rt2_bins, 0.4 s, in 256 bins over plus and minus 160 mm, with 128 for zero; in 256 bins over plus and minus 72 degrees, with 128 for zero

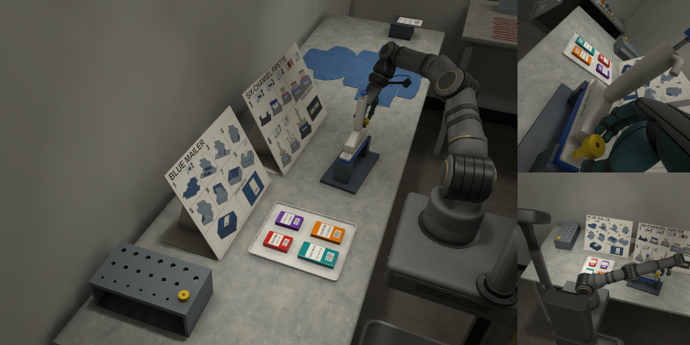R 364 -369 153, 1 0 -100, 41 91 0, 31, tips 13 17 104, 20 60 105, 6 61 105. Base. Camera 172 975 991, 30 -72 -63, -92 -39 2

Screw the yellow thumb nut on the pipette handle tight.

0 128 128 128 128 128 139 160 128 128 128 128 128 128 128 128 128 128 128 128
